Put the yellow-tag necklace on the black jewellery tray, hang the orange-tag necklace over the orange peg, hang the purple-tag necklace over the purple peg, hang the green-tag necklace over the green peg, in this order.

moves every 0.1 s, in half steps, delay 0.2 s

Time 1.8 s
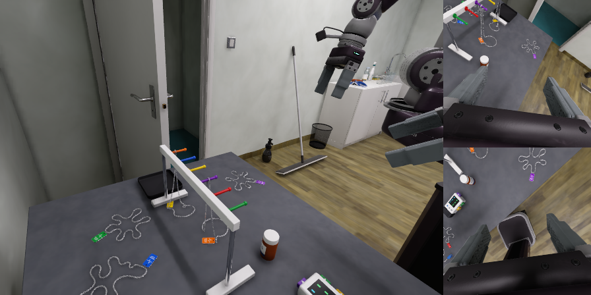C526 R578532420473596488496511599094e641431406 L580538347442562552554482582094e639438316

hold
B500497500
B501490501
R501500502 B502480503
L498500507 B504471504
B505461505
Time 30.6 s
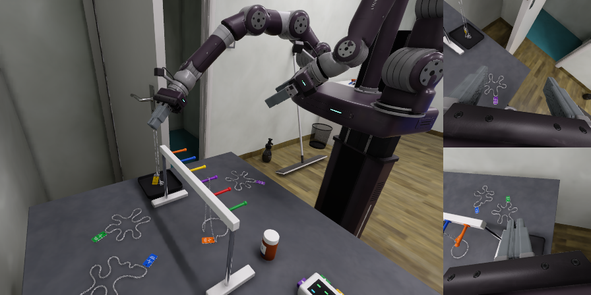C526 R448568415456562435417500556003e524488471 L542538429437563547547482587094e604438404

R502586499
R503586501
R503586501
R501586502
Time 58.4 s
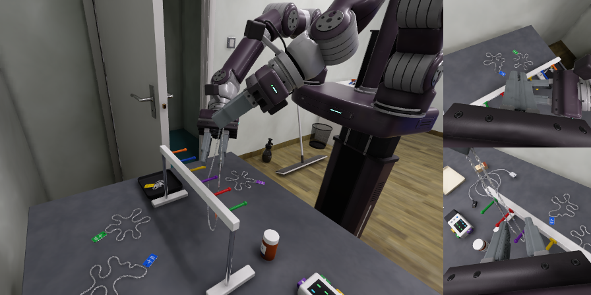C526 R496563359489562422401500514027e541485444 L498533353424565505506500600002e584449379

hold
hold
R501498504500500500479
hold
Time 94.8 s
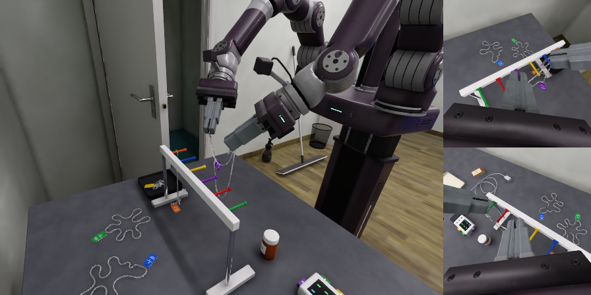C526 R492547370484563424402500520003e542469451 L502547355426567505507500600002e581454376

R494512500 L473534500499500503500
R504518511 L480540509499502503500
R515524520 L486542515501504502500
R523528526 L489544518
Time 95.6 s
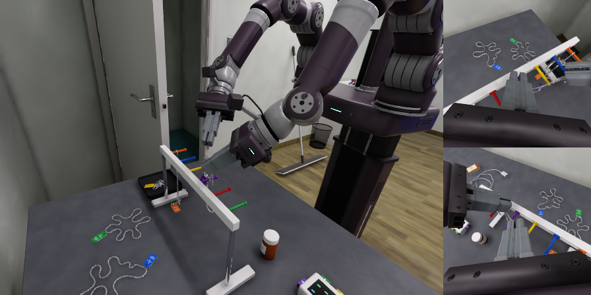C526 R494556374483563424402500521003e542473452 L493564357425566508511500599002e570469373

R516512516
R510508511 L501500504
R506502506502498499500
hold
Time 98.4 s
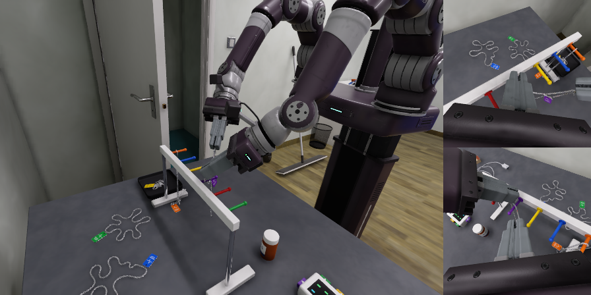C526 R497560377484565425402500521003e543473453 L492566358425566508511500599002e569471373

hold
hold
hold
hold
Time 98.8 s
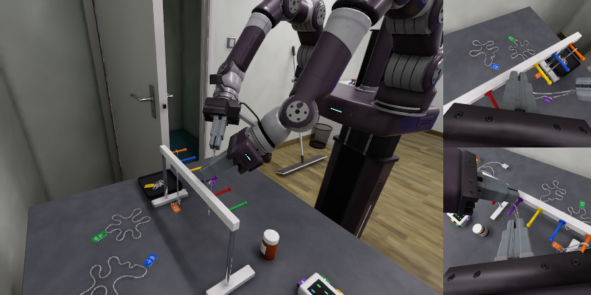C526 R497560377484565425402500521003e543473453 L492566358425566508511500599002e569471373

hold
hold
hold
hold
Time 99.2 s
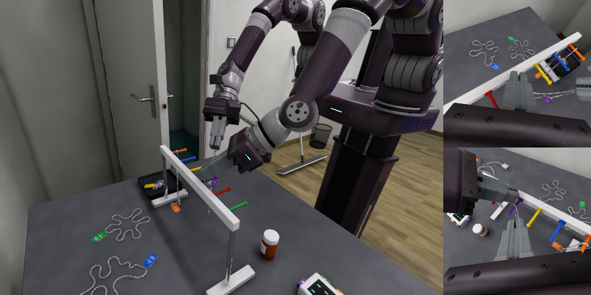C526 R497560377484565425402500521003e543473453 L492566358425566508511500599002e569471373

hold
hold
hold
hold
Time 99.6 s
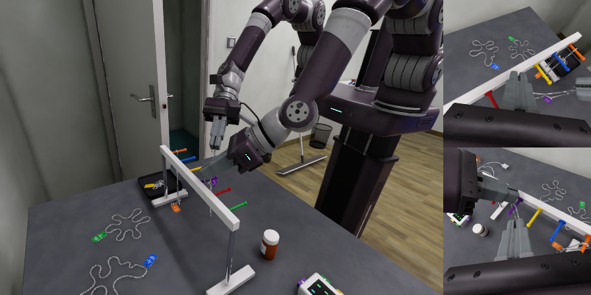C526 R497560377484565425402500521003e543473453 L492566358425566508511500599002e569471373

hold
hold
hold
hold
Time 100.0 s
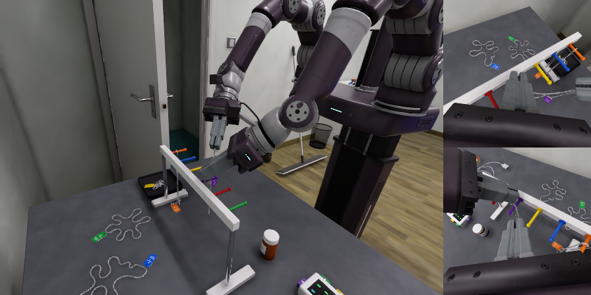C526 R497560377484565425402500521003e543473453 L492566358425566508511500599002e569471373

hold
hold
hold
hold
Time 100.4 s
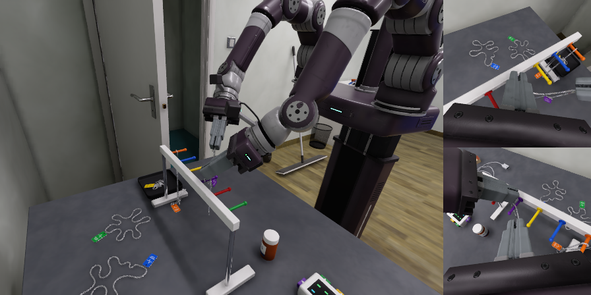C526 R497560377484565425402500521003e543473453 L492566358425566508511500599002e569471373

hold
hold
hold
hold
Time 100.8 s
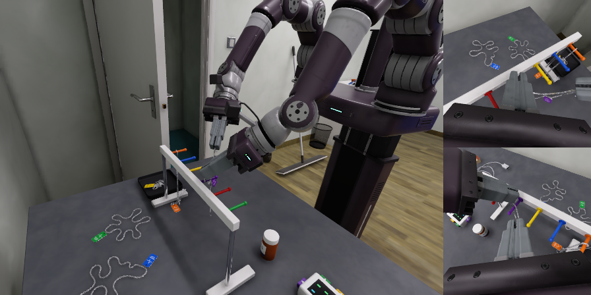C526 R497560377484565425402500521003e543473453 L492566358425566508511500599002e569471373

hold
hold
hold
hold
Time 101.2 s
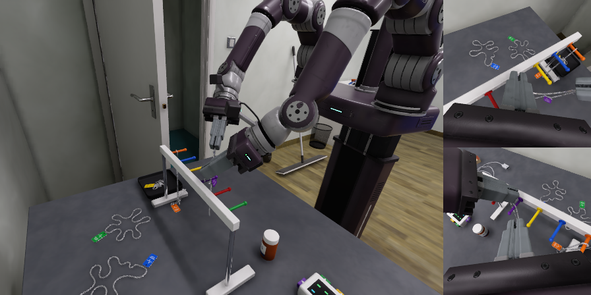C526 R497560377484565425402500521003e543473453 L492566358425566508511500599002e569471373

hold
hold
hold
hold
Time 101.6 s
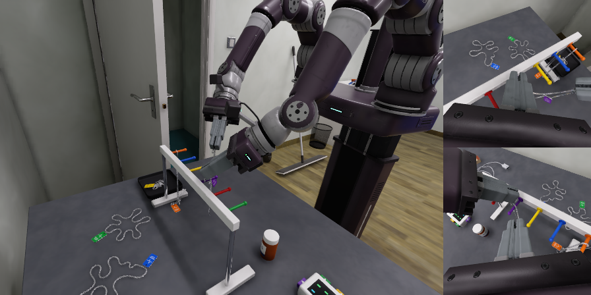C526 R497560377484565425402500521003e543473453 L492566358425566508511500599002e569471373

hold
hold
hold
hold
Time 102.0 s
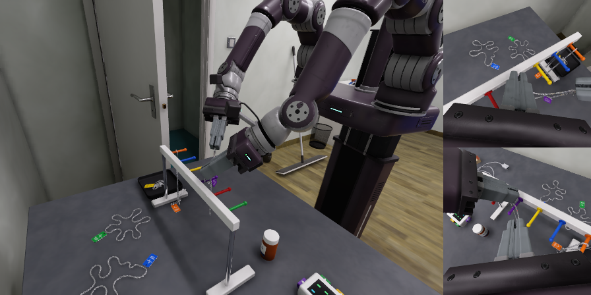C526 R497560377484565425402500521003e543473453 L492566358425566508511500599002e569471373

hold
hold
hold
hold
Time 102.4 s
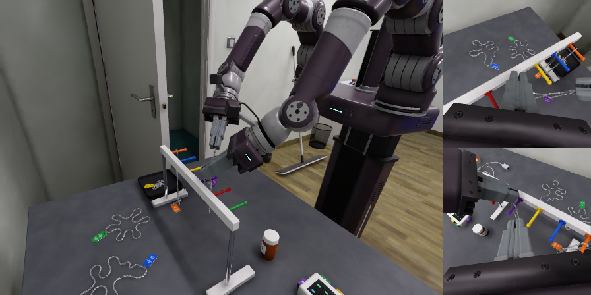C526 R497560377484565425402500521003e543473453 L492566358425566508511500599002e569471373

hold
hold
hold
hold
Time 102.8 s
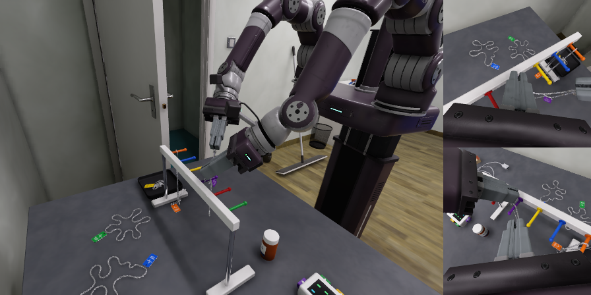C526 R497560377484565425402500521003e543473453 L492566358425566508511500599002e569471373

hold
hold
hold
hold
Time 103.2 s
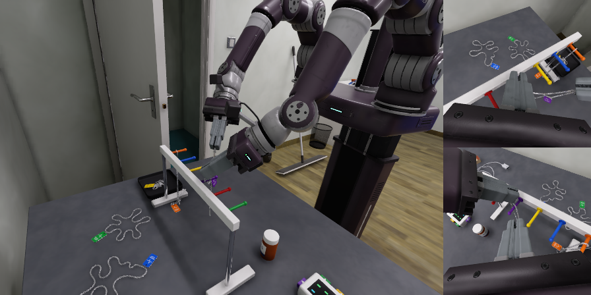C526 R497560377484565425402500521003e543473453 L492566358425566508511500599002e569471373

hold
hold
hold
hold
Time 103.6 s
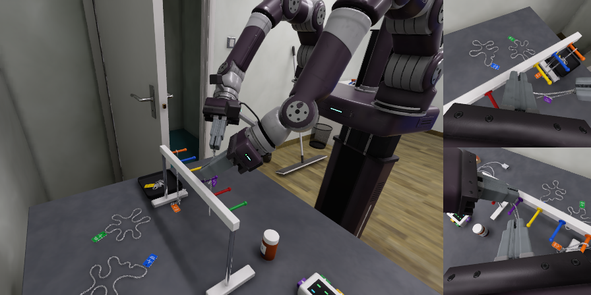C526 R497560377484565425402500521003e543473453 L492566358425566508511500599002e569471373

hold
hold
hold
hold
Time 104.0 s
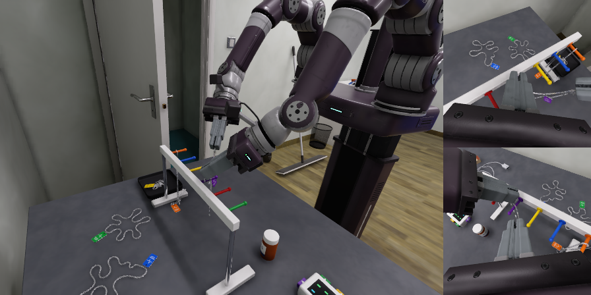C526 R497560377484565425402500521003e543473453 L492566358425566508511500599002e569471373

hold
hold
hold
hold
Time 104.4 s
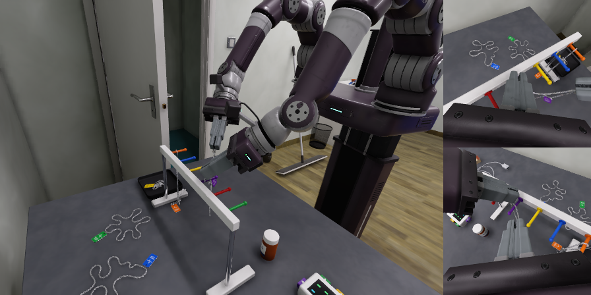C526 R497560377484565425402500521003e543473453 L492566358425566508511500599002e569471373

hold
hold
hold
hold
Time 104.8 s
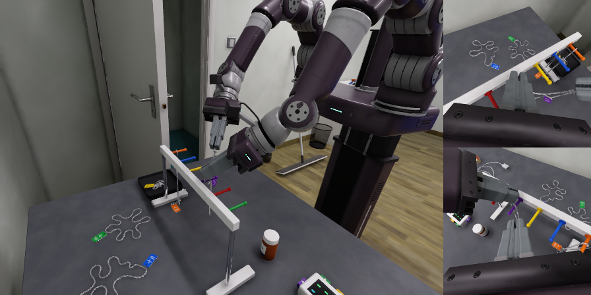C526 R497560377484565425402500521003e543473453 L492566358425566508511500599002e569471373

hold
hold
hold
hold
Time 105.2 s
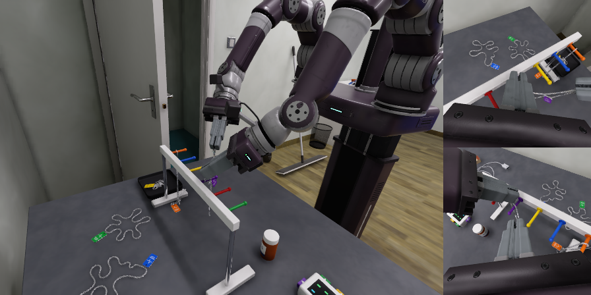C526 R497560377484565425402500521003e543473453 L492566358425566508511500599002e569471373

hold
hold
hold
hold
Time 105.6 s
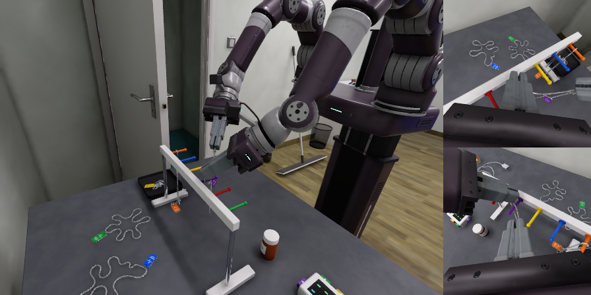C526 R497560377484565425402500521003e543473453 L492566358425566508511500599002e569471373

hold
hold
hold
hold
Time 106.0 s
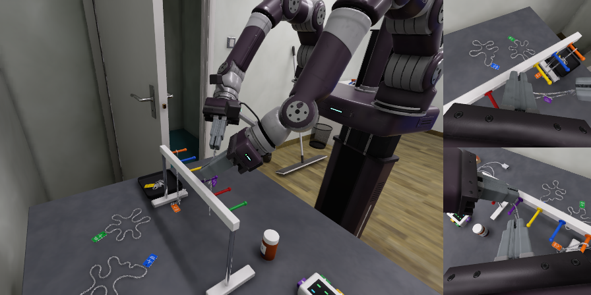C526 R497560377484565425402500521003e543473453 L492566358425566508511500599002e569471373

hold
hold
hold
hold
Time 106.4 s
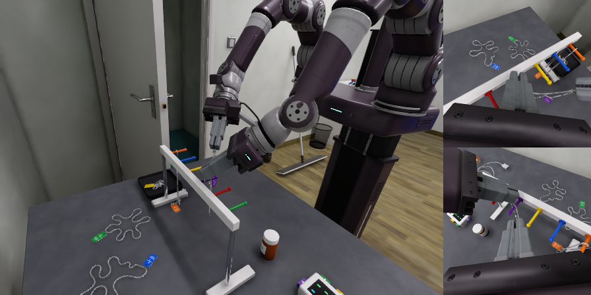C526 R497560377484565425402500521003e543473453 L492566358425566508511500599002e569471373

R501512504
R501528504
R501548502
R503568501
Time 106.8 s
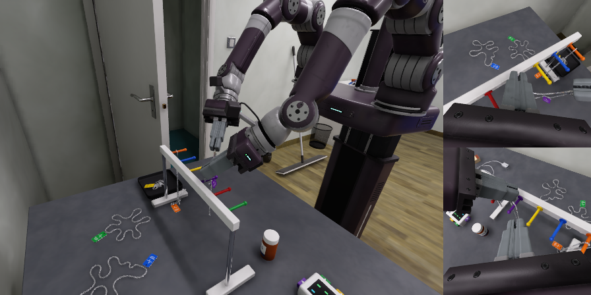C526 R497563378484565425402500520003e542475452 L492566358425566508511501599002e569471373

R501578502
R501580504
R501580504
R501572504
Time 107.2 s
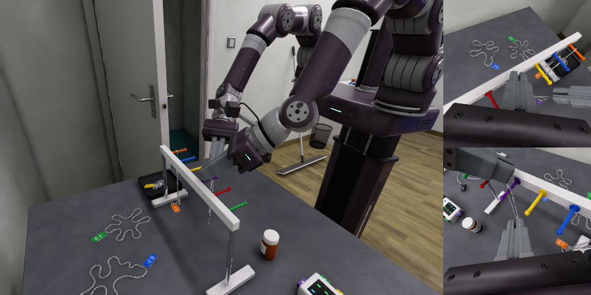C526 R497580377485565425402500520003e539488450 L492566358425566508511501599002e569471373

R503554503
R503536503500502500512
R501516504
hold
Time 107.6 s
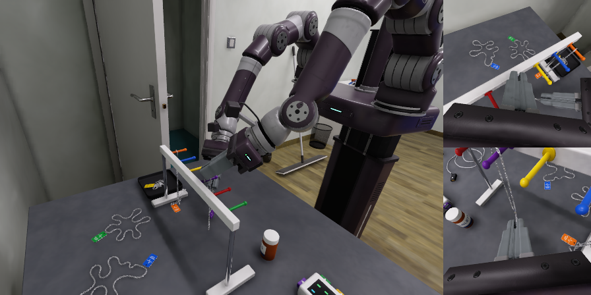C526 R497592377484565425402500521010e538499448 L492566358425566508511501599002e569471373

hold
R503498501
hold
R501496504
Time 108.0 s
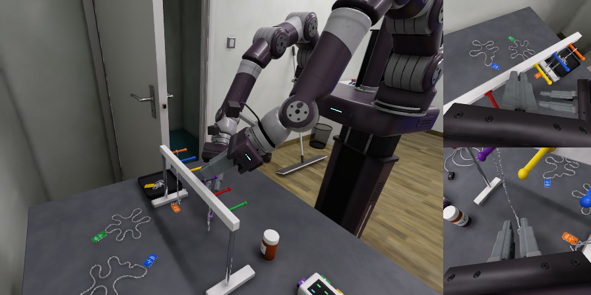C526 R497593378484565425402500521014e538500448 L492566358425566508511500599002e569471373

R503488510
R506478519498500501503 L501498504500500500511
R507462534
R509446548500498500508
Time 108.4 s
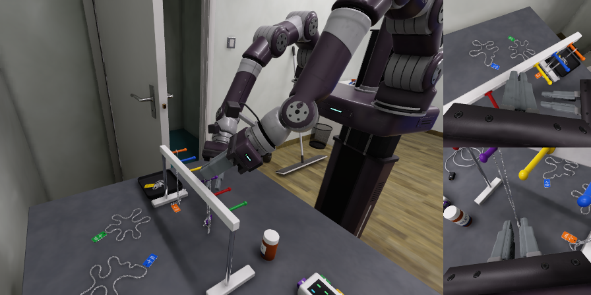C526 R497591379484564425402500521016e538497450 L492566358425566508511500599013e569471373

R506430551
R503420549500500500505 L503496501
R501416548 L511488501
R500416546502498499506 L519478500500500500505
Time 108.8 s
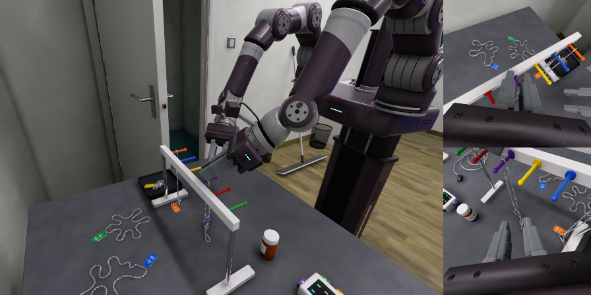C526 R498577390483564425402499521029e540483457 L492566358425566508511500599013e569471373

R500416544 L532460502
R500416544499500498504 L542442507500500500511
R499420542 L540428521
R498428540 L532418534500500500508
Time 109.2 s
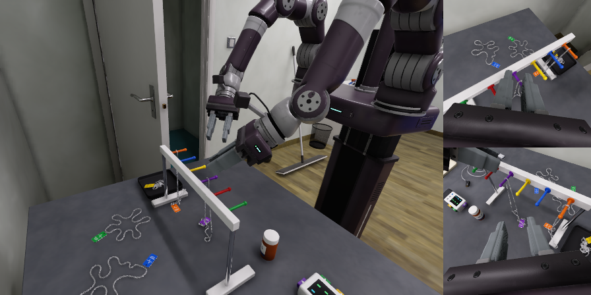C526 R498559399483564425402499521039e544467465 L499558358425566508511500599029e575463374

R499450530 L525422538
R499468517 L520428536500502500503
R501484508 L513448527
L507468517
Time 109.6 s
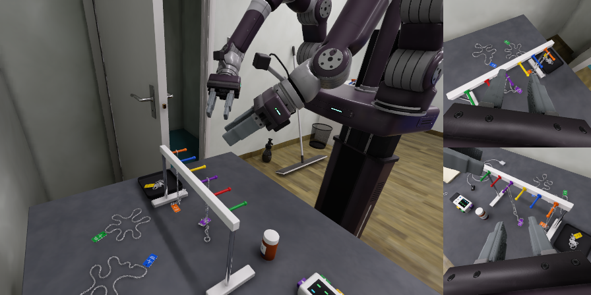C526 R498547406484564425402500521039e547458471 L505541366425565508511501599040e585449382

L505484509
hold
hold
hold
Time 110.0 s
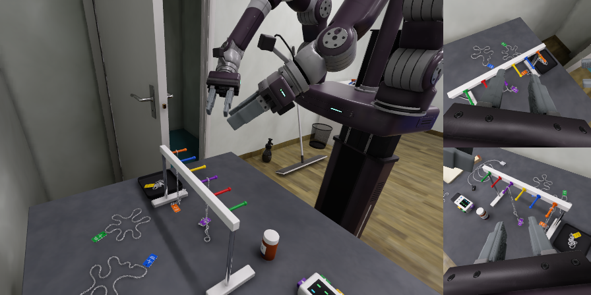C526 R497547406484564425402500521039e547458471 L506537368425566508512501599040e587446384

hold
hold
hold
hold
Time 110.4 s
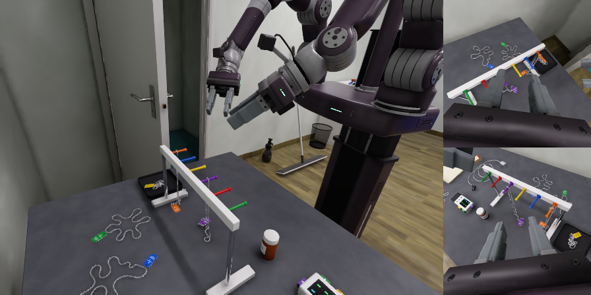C526 R497547406484564425402500521039e547457471 L506537368425566509512500599040e587446384

hold
hold
B502501500
B510503500
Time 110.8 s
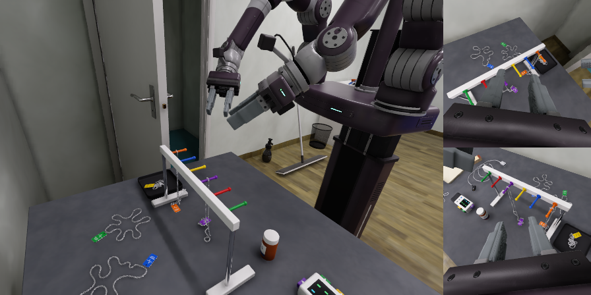C526 R497547406484564425402500521039e547458471 L506537368425566509512500599040e587446384

B522507500
B533512500
B543516500
B550518500
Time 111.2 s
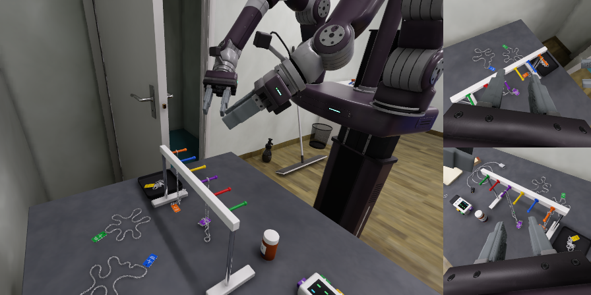C526 R491546401483564425402500521039e540458465 L500536363425565508512501599040e580446378

B555519500
B557520500
B556520500
B553518500
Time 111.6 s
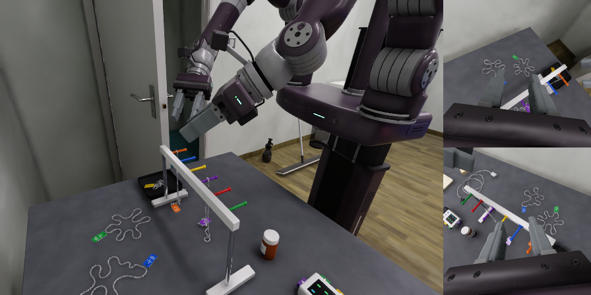C526 R471547384484564425402500521039e521458449 L480537346425566509512500599040e561446362

B547516500
B541514500
B530511500
B519507500
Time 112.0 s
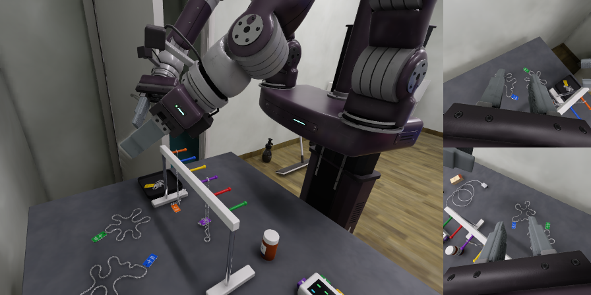C526 R454547369484564425402500521039e504457435 L462538331425566509512500599040e545446348

hold
hold
hold
hold
